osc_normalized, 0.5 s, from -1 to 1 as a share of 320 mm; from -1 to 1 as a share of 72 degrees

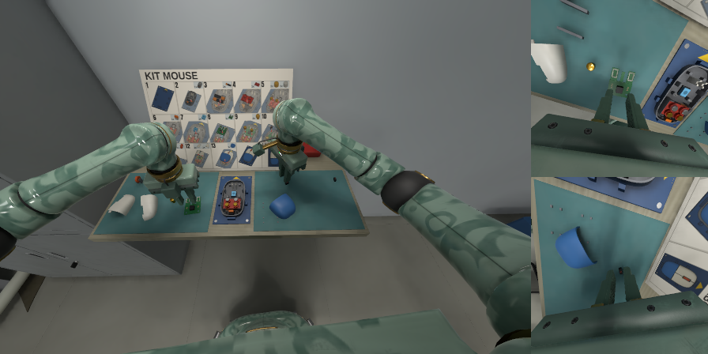R 519 -108 51, 0 0 -100, 91 40 0, 16. L 461 188 51, 0 0 -100, 6 -100 0, 24. Base. Head -6 51. Camera 166 -8 486, 63 -7 -77, -11 -99 0

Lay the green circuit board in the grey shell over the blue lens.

[0.000, 0.000, 0.000, 0.000, 0.000, 0.000, 0.71, 0.001, 0.001, -0.069, 0.000, 0.000, 0.000, 0.56, 0.000, 0.000, 0.000, 0.000, 0.000]
